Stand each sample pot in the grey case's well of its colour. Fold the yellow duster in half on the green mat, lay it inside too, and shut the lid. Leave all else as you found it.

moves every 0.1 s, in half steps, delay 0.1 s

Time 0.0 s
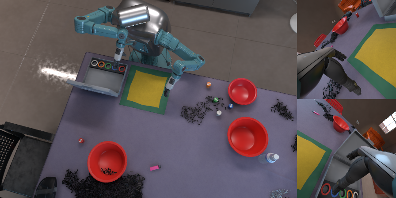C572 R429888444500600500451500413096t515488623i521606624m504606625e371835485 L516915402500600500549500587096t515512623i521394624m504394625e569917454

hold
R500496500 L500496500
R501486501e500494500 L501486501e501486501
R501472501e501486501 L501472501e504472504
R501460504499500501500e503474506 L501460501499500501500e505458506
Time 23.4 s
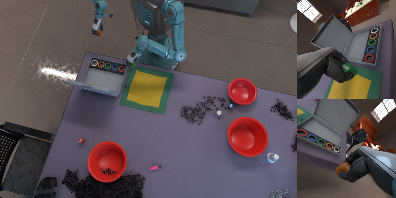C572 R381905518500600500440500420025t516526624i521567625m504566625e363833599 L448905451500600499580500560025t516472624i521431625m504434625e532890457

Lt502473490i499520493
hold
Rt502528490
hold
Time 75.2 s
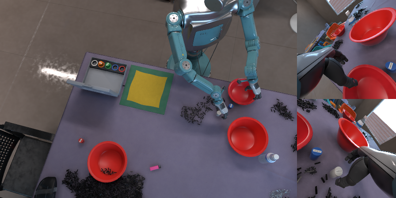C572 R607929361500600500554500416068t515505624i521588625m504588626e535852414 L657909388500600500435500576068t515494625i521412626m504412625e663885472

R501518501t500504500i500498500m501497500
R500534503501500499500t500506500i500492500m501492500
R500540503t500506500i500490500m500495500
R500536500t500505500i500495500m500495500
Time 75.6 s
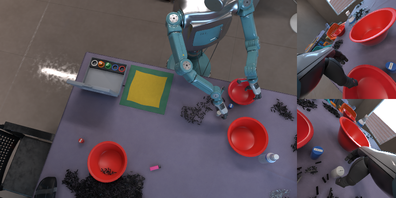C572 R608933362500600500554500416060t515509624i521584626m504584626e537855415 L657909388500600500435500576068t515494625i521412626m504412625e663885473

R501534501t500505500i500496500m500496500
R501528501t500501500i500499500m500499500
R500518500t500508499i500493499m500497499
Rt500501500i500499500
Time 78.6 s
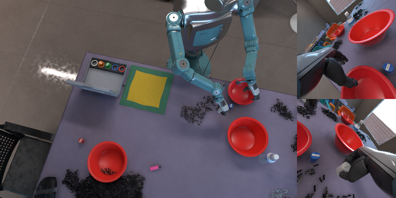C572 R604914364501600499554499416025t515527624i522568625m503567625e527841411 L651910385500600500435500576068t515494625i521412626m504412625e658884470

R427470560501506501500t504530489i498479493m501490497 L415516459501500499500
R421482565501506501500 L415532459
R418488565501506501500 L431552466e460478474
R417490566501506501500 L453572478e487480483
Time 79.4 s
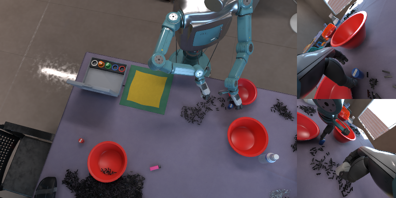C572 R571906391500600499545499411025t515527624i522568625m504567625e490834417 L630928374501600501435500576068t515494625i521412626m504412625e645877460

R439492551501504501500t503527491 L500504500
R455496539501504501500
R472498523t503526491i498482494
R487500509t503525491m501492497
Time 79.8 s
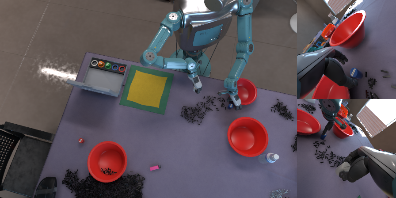C572 R561905400500600499543499410025t515527624i522567625m504567625e480834422 L630929374500600500435500576068t515494625i521412626m504412625e645876460

Ri498483494
hold
Ri499482494m500492497
hold
Rt503527491
L501510501t500496500i500504500m500505500
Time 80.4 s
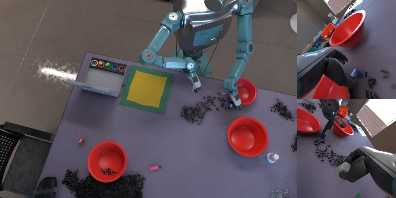C572 R560905400500600500543500410025t515527624i521568625m504567625e479834422 L630929374500600500435500576068t515494625i521412626m504412625e645876460

L501526501t500491500i500510500e504496502
L501536501499500501500m500505500e506494497
L503536500t500498500i500504500m500505500e504494496
L500534500t500498500i500502500m500505500e499494496
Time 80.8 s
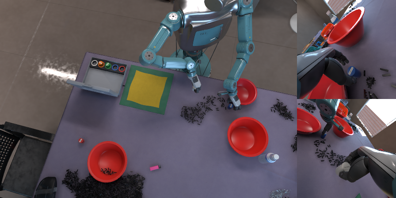C572 R560905400500600500543500410025t515527624i521568625m504567625e480834422 L630936375500600500435500576053t516487625i521421626m504417625e646876459

L500530500t500498499i500503499m500501499e495494494
L500522500t500487498i500510498m500503499e494494497
L500510500t500499500i500499500m500501500e497496497
hold
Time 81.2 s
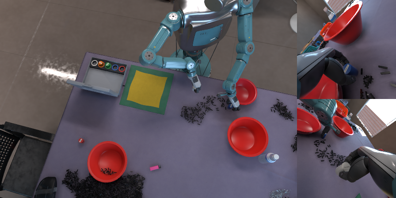C572 R560905400500600500543500410025t515527624i521568625m504567625e480834422 L630940374500600500435500576041t516480624i521427625m504421625e645875458

L500500500i500495501
Rt503526491
Lt500494500i500507500m500505500
Lt500488500i500512500m500511500
Lt500487500i500512500m500512500
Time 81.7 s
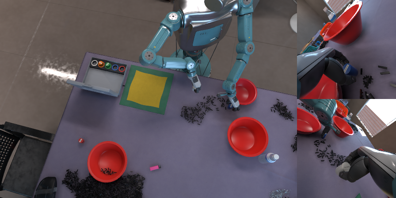C572 R560905400500600500543500410025t515527624i521568625m504567625e480834422 L630940374500600500435500576043t515482625i521425626m504424625e645875458

Lt500495500i500506500m500510500
Lt500500499i500501500
Lt500492498i500506498m500501499
Lt502478494i499514496m500504498
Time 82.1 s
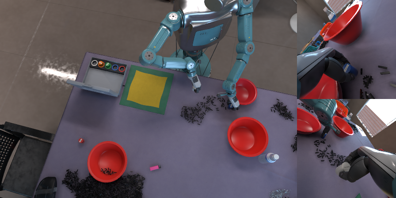C572 R560905400500600500543500410025t515527624i521568625m504567625e480834422 L630940374500600500435500576029t515477625i521432626m504434626e645875458

Lt502472491i499517494m500506497
L496488501i499517495
L488468505i499518494m500507497
L475444512t503474491i499519494
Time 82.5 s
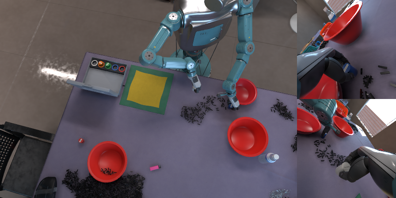C572 R560905400500600500543500410025t515527624i521568625m504567625e480834422 L629938375500600500435500576026t515473624i521433625m504433625e646874458

L460426521m501508497
L463420537500506500500t503473491
L484424559501514499500t504471490i499521493m501509497
L517438577501522499500e591504533
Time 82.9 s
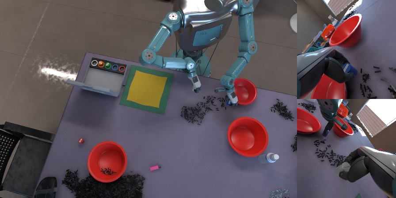C572 R560905400500600500543500410025t515527624i521568625m504567625e480834422 L623923381500600499437501578025t515473624i521433625m504434625e654874460

L543456588503526500500t504472490m500508497e609504549
L556470593503528500500t503473491i499519494e611502564
L560472591503530500500t503474491e605496572
L560472591503530500500m500507497e600486579
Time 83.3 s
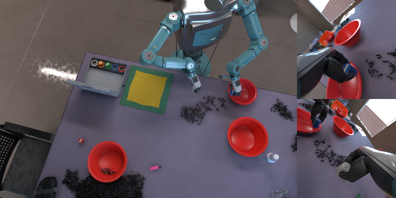C572 R560905400500600500543500410025t515527624i521568625m504567625e479834422 L632914399500600499453501588025t515473624i521433626m504434625e677875473

L562472593503530500500t503475492i499518494e594478584
L559474590503530500500t503476492e589470590
L558474586503528500500e580462592
L550478574503524500500
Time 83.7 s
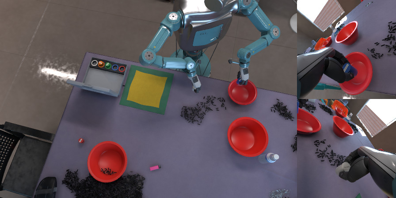C572 R560905400500600500543500410025t515527624i521568625m504567625e479834422 L644908418500600499473501596025t515474624i522433625m503434625e696869492

L536484557501518499500
L520490533500510500500
L509496513501504501500
hold
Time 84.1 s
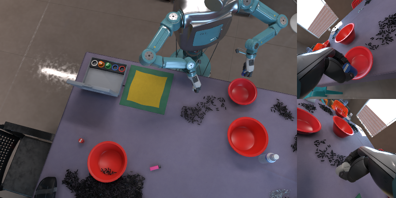C572 R560905400500600500543500410025t515527624i521568625m504567625e479834422 L651905428500600499484501599025t515474624i522433625m503434625e702864502

hold
hold
B499498499
B497494498
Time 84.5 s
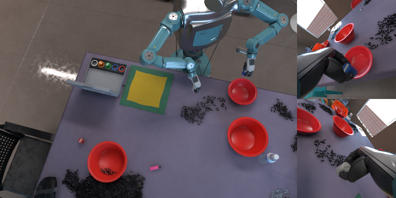C572 R560905400500600500543500410025t515527624i521568625m504567625e479834423 L651905428500600500484500599025t515474624i522433625m503434625e702864501

B495489496
B492483494
B488477492
B485472490
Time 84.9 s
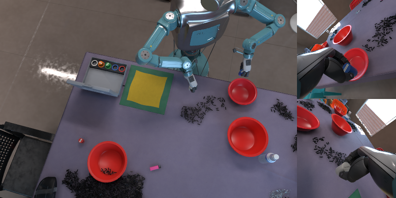C572 R550905402500600500541500409025t515527624i521568625m504567625e470834426 L642905428500600500486500599025t515474624i522433625m503434625e694864500

B483467488
B481462486
B479458485
B477454484
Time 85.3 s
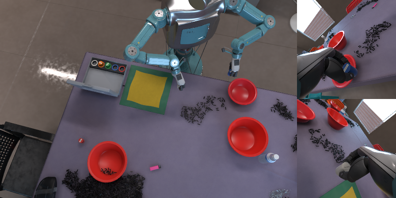C572 R527905406500600500537500407025t515527624i521568625m504567625e448834433 L619905429500600500490500599025t515474624i522433625m503434625e674864499

B474450482
B472447481
B471444480
B470441479
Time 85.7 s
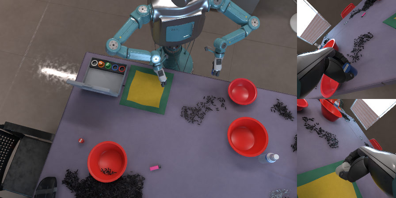C572 R494905414500600500532500405025t515527624i521568625m504567625e417834446 L588905431500600500496500600025t515474624i522433625m503434625e647864498

B469439478
B468438477
B467438477
B467437478
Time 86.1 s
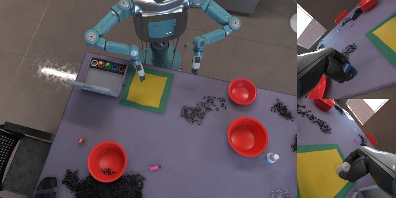C572 R456905426500600500525500403025t515527624i521568625m504567625e381834463 L551905436500600500503500600025t515474624i522433625m503434625e615864499

B468437478
B468438477
B468440478
B469441479
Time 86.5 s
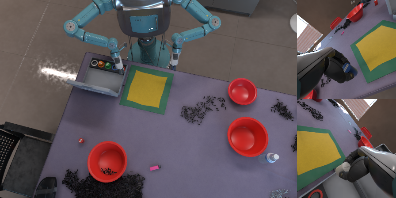C572 R419905440500600500518500402025t515527624i521568625m504567625e347834482 L514905444500600500510500600025t515474624i522433625m503434625e582864502

Lt504475492i498519494m501506498 B471443480
B473446480
L500500500 B474449481
B476453483
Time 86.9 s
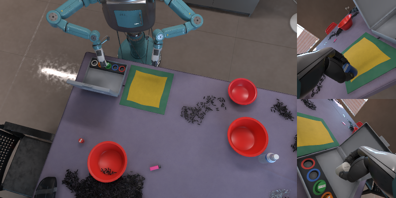C572 R388905455500600500512500401025t515527624i521568625m504567625e318834502 L483905453500600500516500599026t516474624i520433626m504434625e554864506

B478457485
B480461486
B483466488
B485471490
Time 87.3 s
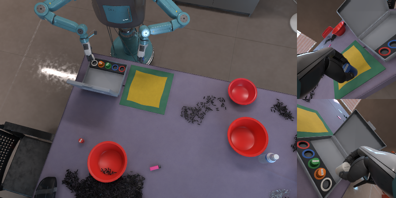C572 R365905467500600500508500400025t515527624i521568625m504567625e298834516 L460905461500600500520500598026t516474624i520433626m504434625e534864511

B488477491
B491482493
B494487496
B497493498
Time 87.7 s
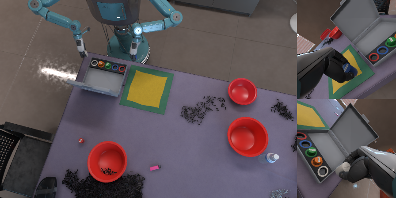C572 R355905473500600500506500400025t515527624i521568625m504567625e289834524 L450905465500600500522500598026t516474624i520433626m504434625e524864513

Lt502475492i500519494
hold
hold
hold
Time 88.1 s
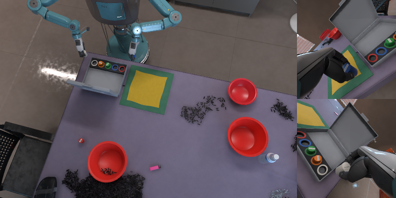C572 R355905473500600500505500400025t515527624i521568625m504567625e288834524 L449905465500600500522500598026t515474624i521433626m504434625e524864513

hold
hold
R509510497500498500500 L480506496500504500500
R516520496 L456512494500508500500
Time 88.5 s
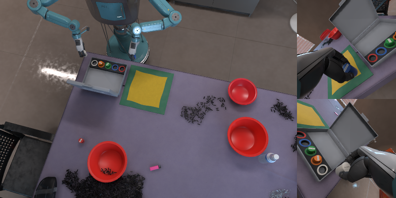C572 R355905473500600500506500400025t515527624i521568625m504567625e289834524 L448905465500600500523500597026t515474624i521433626m504434625e523864512

R524530494500496500500 L432520492500512500500
R530538491500494500500 L417526490500514500500
R531546493500494500500 L407530488500516500500t502476492
R527548494500494500500 L404530488499516501500
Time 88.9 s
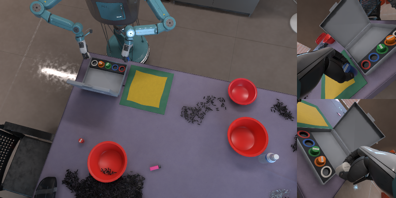C572 R361913471499600500509500400025t515527624i521568625m504567625e293839518 L431910463500600501533499594026t515474624i521433626m504434625e510872505

R520544495 L403530489499516501500e423522467
R514540498 L408534489500516500500e427518472
R510536499499498499500 L427540492500512500500e441518484
R507536499 L449546495499508501500
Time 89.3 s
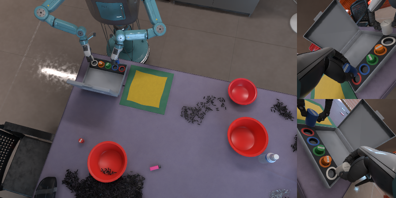C572 R364922471500600500512500401025t515527624i521568625m504567625e297845515 L412918460500600501543499590026t515474624i521433626m504434625e494876499

R504536499 L470550497499506501500
R503536500 L485550498
R500530500 L493544498
R500522500 L497536500
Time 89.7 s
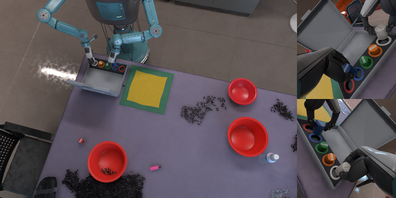C572 R365930471500600500512500401025t515527624i521568625m504567625e299849514 L408928460500600500545500589026t515474624i521433626m504434625e490880501

L500522500
R500504500 L500510500
hold
hold
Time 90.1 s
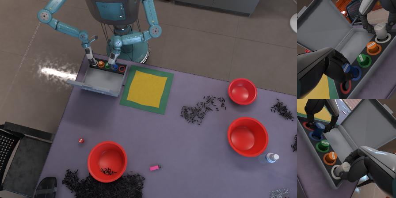C572 R365931470500600500512500401025t515527624i521568625m504567625e299850514 L407931460500600500545500589026t515474624i521433626m504434625e490882502

hold
hold
hold
R503500500
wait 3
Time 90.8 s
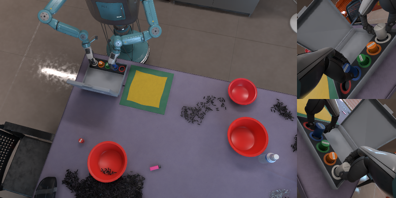C572 R365931470500600500512500401025t515527624i521568625m504567625e299850514 L408931460500600500545500589026t515474624i521433626m504434625e490882502

L503502500
L503506500
L503508500
L501510499
L501510499
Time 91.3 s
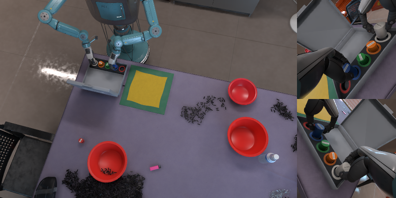C572 R365931470500600500512500401025t515527624i521568625m504567625e299850514 L408933460500600500545500589026t515474624i521433626m504434625e490882502

L500510500
L500510500
L500510500
L501512501
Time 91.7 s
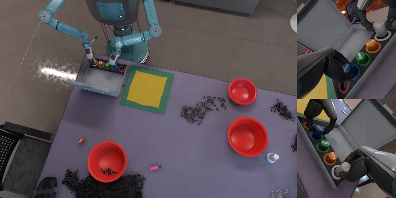C572 R365931470500600500512500401025t515527624i521568625m504567625e299850514 L408935460500600500545500589026t515474624i521433626m504434625e490883503

L501514501
L501512501
L501510501
L501510501
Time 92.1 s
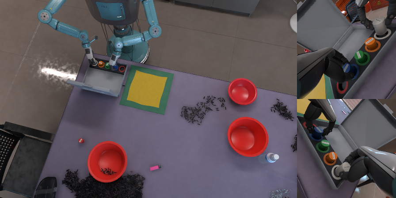C572 R365931470500600500512500401025t515527624i521568625m504567625e299850514 L408937460500600500545500589026t515473624i521433626m504434625e490884503

L501512501
L501510501
hold
hold
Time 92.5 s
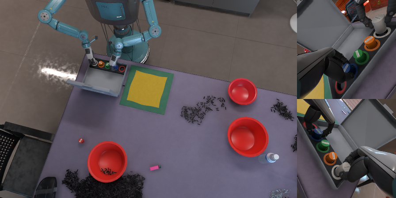C572 R365931470500600500512500401025t515527624i521568625m504567625e299850514 L408939460500600500545500589026t515473624i521433626m504433625e489884504

hold
R500502500
R499506501
R499510501
R499510501
R500510500
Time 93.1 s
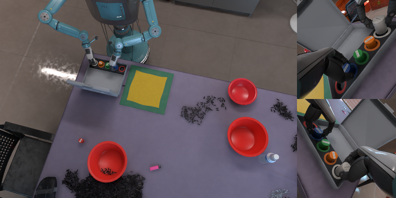C572 R365933471500600500512500401025t515527624i521568625m504567625e299851514 L408939460500600500545500589026t515473624i521433626m504433625e489884504

R500512500
R500512500t502526491i499481494m501493498
R500512500
R500512500
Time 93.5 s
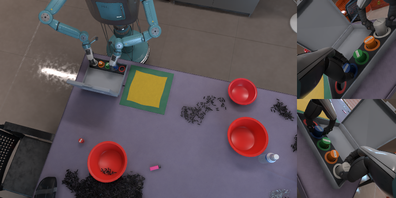C572 R365935470500600500512500401025t515527624i522568625m504567625e300853514 L408939460500600500545500589026t515473624i521433626m504433625e489884504

R501512501
R501510501
R501512501
R500510500
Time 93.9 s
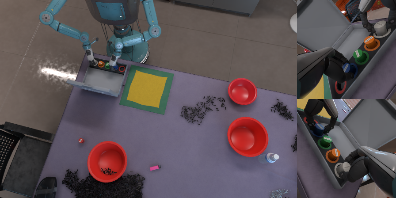C572 R365938470500600500512500401026t514527624i522568625m505567625e300854514 L408939460500600500545500589026t515473624i521433626m504433625e489884504

hold
Rt504525492i498482494
hold
hold
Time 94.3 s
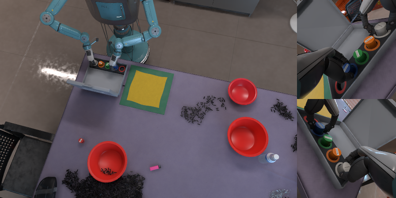C572 R365939470500600500512500401026t514527624i521568625m505567625e301855514 L408939460500600500545500589026t515473624i521433626m504433625e489884504

Rt502513497i500491498m500496499 Lt502488497i499510497m500503499
Rt499500500i501500500m500500501 Lt500501500i500501500m500501500
Rt500499500i501501500m500501500 Li500499500m500499500
Rt500499500i500501500m500502500 Lt500502500i500499500m500498500
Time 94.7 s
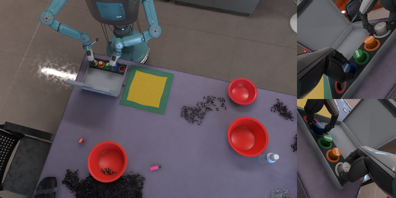C572 R365938470500600500512500401028t514525624i522569625m504568626e301855514 L408939460500600500545500589028t515475624i521431626m504433625e489884504

Rt500499500i500502500m500502500 Lt500502500i500498500m500498500
Rt500498500i500502500m500503500 Lt500503500i500498500m500497500
Rt500493500i500507500m500506500 Lt500506500i500494500m500493500
Rt500494500i500506500m500505499 Li500494499
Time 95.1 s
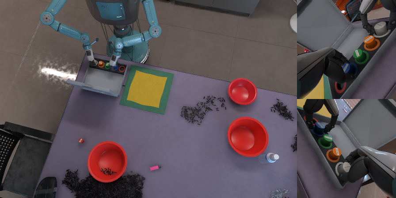C572 R365939471500600500512500401035t514523624i522572626m504572626e301855514 L408939460500600500545500589035t515478624i521428626m504428625e489884504

Rt501496500i499502500 Li500497499m500497500
Lt500501500
R500488500 L500486500i500501500
R500466500 L500462500t500501500e506482486
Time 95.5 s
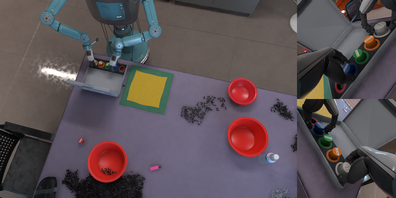C572 R365938471500600500512500401041t515519624i521575625m504575625e300854514 L408938460500600500545500589041t515481624i521424625m504425625e490884504

R499440501e489458497 L510438502
R499418501 L531422504500496500500
R493404501 L555420506500490500500
R490398501501502501500 L580434510501486499500
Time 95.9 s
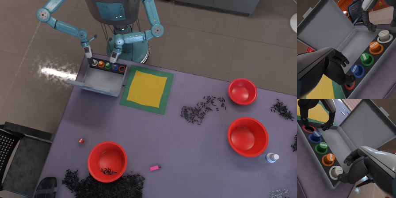C572 R364922471500600499512499401041t515519624i521574625m504575625e297844515 L414923461499600500542501591042t515481624i521425625m504425625e496878501

R487396504 L596446512501484499500
R487396504501502501500 L601450512501482499500e582462527
R486396502500504500500 L601452512501482499500e581456531
R486396502 L597454511501484499500e576456535
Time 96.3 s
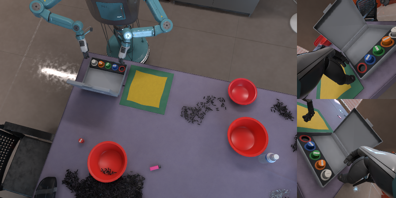C572 R362899471500600499510499400041t515519624i521574625m504575625e292831519 L435911463500600500530500595042t515481624i521425625m504425625e513870507

R484396504503502500500 L583462510501486499500e564460534
R484396504503502500500 L559472508500490500500
R484396501501504501500 L537482504500494500500
R484396501 L515492502
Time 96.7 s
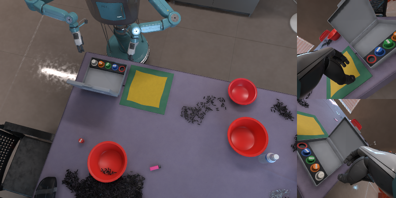C572 R358877472500600500508500400041t515519624i521574625m504575625e289821525 L449905465500600500523500597042t515481624i521425625m504425625e524864513

R486398502500502500500e495454527
R486404502500502500500e499458523
R489418502e501464518
R493442501500502500500
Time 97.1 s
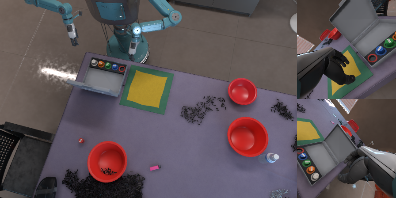C572 R355857473500600500506500400041t515519624i521574625m504575625e288812531 L449905465500600500523500597042t515481624i521425625m504425625e524863513

R494466500
R497486500
hold
hold
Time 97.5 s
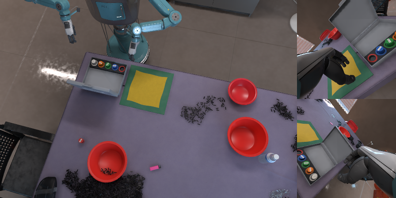C572 R355852473500600500506500400041t515519624i521574625m504575625e288810531 L449905465500600500523500597042t515481624i521425625m504425625e524863513

hold
R500500500 B500498502
B499493507
B499488512
B499483516
B498477520
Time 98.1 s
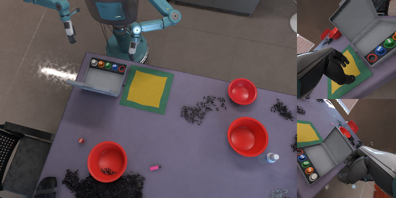C572 R354852472500600500508500400041t515519624i521574625m504575625e285810528 L448905466500600500520500598042t515481624i521425625m504425625e521863518

B498472525
B498468529
B497464533
B497460537
